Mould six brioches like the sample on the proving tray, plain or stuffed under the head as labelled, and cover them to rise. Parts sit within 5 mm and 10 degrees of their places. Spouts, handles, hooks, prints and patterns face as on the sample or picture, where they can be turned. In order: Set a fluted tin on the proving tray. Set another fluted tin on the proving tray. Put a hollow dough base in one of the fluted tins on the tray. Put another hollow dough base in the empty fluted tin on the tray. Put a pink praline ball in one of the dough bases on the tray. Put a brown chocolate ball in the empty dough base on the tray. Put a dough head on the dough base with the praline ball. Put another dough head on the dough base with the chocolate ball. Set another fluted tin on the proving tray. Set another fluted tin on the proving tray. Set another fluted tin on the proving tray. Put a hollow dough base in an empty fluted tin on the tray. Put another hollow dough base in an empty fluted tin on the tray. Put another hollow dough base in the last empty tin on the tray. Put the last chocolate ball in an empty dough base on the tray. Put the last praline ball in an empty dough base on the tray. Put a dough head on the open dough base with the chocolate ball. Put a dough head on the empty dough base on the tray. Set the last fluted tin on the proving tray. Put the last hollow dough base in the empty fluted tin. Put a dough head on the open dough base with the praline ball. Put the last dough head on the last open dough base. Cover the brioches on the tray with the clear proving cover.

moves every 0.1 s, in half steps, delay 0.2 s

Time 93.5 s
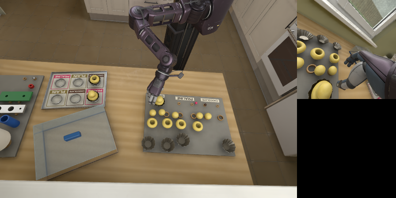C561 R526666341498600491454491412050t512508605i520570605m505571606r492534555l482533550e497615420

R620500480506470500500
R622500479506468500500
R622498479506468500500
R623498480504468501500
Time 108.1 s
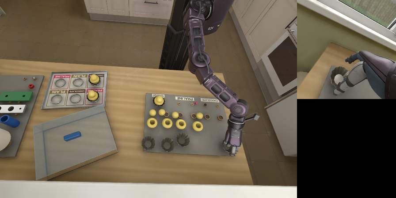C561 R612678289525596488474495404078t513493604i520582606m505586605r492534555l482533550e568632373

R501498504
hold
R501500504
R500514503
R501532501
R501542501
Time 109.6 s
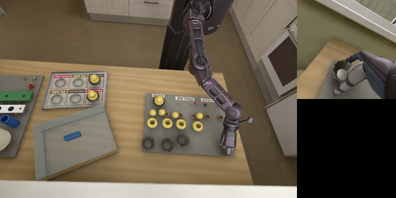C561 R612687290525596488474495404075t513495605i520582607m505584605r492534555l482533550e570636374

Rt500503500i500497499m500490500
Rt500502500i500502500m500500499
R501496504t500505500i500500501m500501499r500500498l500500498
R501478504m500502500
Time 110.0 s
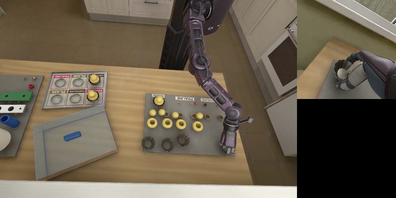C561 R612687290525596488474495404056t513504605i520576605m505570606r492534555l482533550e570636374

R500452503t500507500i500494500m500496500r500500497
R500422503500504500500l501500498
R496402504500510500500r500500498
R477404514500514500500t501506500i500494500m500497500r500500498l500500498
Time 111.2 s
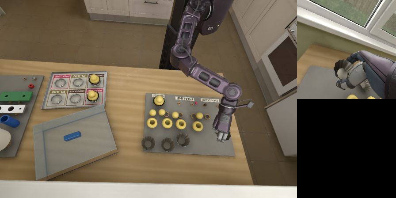C561 R589661300522596483455494411051t513508605i520575605m505569605r492534549l482534545e540625378

hold
Rm500497499r500501499
R501498501
hold
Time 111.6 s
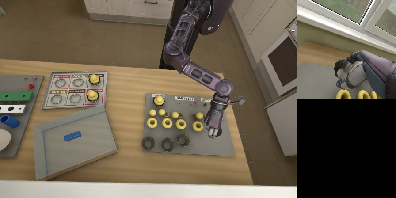C561 R584662302522596483453495412051t513508605i520575605m505569605r492534549l482534544e537624379

B499498500
B495491499
B490480498
B484469497
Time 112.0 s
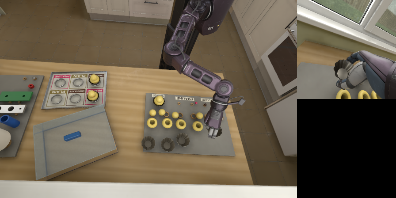C561 R584661302521596483453495412051t513508605i520575605m505569605r492535548l482534544e535624379

B479460496
B475453496
B473449496
B473447495
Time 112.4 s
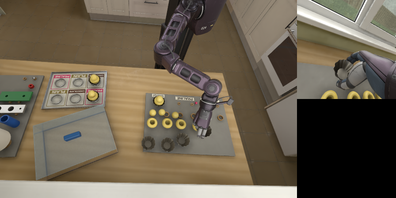C561 R569661302521596483452495412051t513508605i520575605m505569605r492535548l482534544e522624379

B473448495
B475453496
B479460496
B484469497
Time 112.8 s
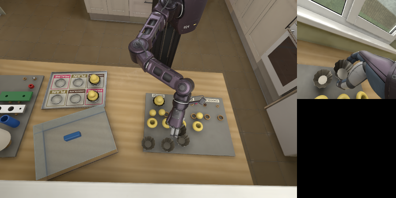C561 R540662302521596482451495413051t513508605i520575605m505569605r492535548l482534544e495624380

B489479498
B495490499
hold
hold
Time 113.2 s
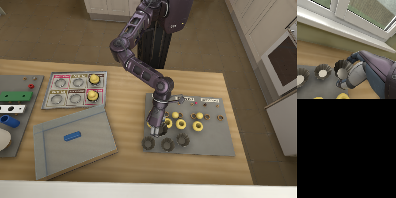C561 R521661302521596482450495413051t513508605i520575605m505569605r492535548l482534544e477624380

hold
hold
hold
hold
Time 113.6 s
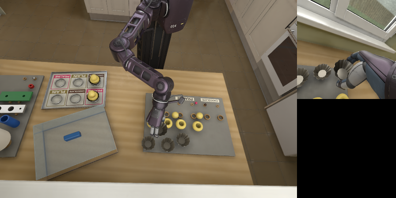C561 R522661302521596482450495413051t513508605i520575605m505569605r492535548l482534544e478624380

hold
R476498515500506500500e479490510
R444498529500512500500e453482523
R415498544500518500500
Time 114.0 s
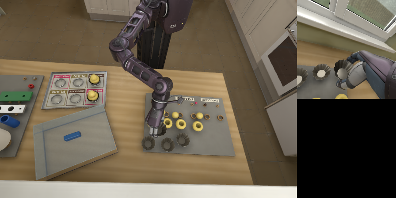C561 R522662302521596482450495414051t513508605i520575605m505569605r492535548l482534544e476624381

R402500551500522500500
R396500554500524500500
R396500554500524500500
R395500552500524500500
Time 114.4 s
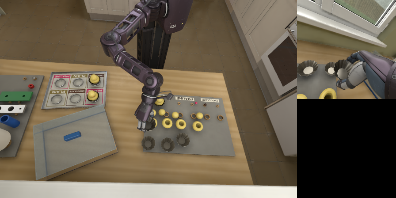C561 R505662310519596479439495421051t513508605i520574605m505569605r492535548l482534544e463621390

R395500552500524500500
R395500552501524501500
R396502554501524501500
R398500552500524500500
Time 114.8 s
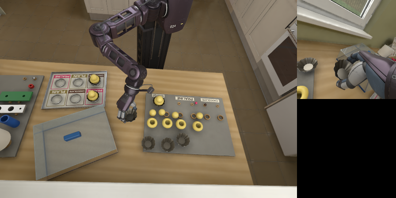C561 R484662320515596476427495432051t513508605i520574605m505569605r492535548l482534544e450619402

R398500552500524500500
R396500551500524500500
R398502552501524501500
R396502551501524501500t499507500
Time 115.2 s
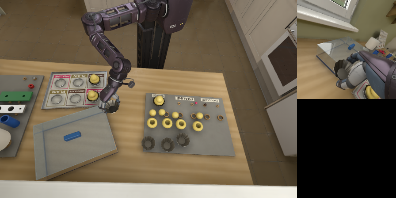C561 R463662330511596474417495444051t513508605i520574605m505569605r492535548l482534544e442615415

R396500551500524500500
R396500551500524500500
R398500552500524500500
R398502552501524501500
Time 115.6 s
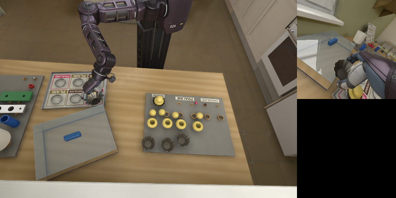C561 R442663340507596473409495459051t512508605i520574605m505569605r492535548l482534544e438611427

R399506551501524501500
R403522547500524500500e494496531
R415542541500524500500e496508516
R446566528500522500500t501507500
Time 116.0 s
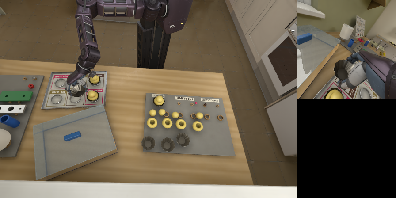C561 R421664349502596472404495474051t512508604i520574605m505569605r492535548l482534544e436608435

R474580514500516503500
R496572504500510503500
R503554500
R503528500
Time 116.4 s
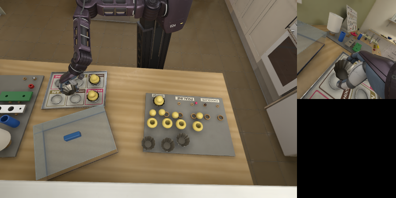C561 R411677354499596472401495486051t512508605i520574605m505569605r492535548l482534544e436610432

hold
hold
hold
hold
